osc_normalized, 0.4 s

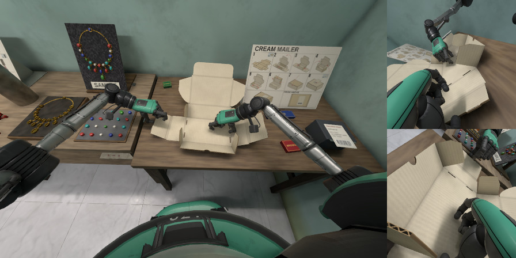R 458 -187 5, 2 2 -100, 30 95 2, 46, tips 14 3 110, 15 85 113, 7 44 74, -10 40 66, -21 39 59. L 519 103 40, -7 -35 -93, 17 92 -36, 31, tips 16 -15 107, 16 -78 108, 6 -43 74, -10 -40 66, -21 -39 60. Base. Head -7 49. Camera 117 -7 526, 58 -8 -81, -12 -99 1

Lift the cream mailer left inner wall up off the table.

[0.000, 0.000, 0.000, 0.000, 0.000, 0.000, -0.02, 0.000, 0.000, 0.000, 0.006, -0.014, -0.001, 0.000, 0.000, 0.000, 0.000, 0.000, 0.000, 0.000, 0.000, 0.000, -0.037, -0.101, 0.118, -0.065, 0.017, 0.019, 0.41, 0.000, 0.000, 0.000, 0.000, 0.000, 0.000, 0.000, 0.000, 0.000, 0.000, 0.000, 0.000, 0.000, 0.000, 0.000, 0.000, 0.000, 0.000, 0.000, 0.000]
